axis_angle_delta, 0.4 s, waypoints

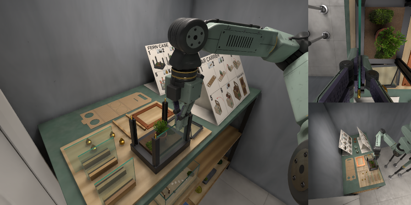R 539 11 148, -2 0 -100, 100 5 -2, 2. Base. Camera 312 295 444, 66 -53 -53, -63 -77 -1

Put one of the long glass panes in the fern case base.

position: 0.0 0.0 -0.1; gripper: 1.5
base: 0.0 0.0 0.0
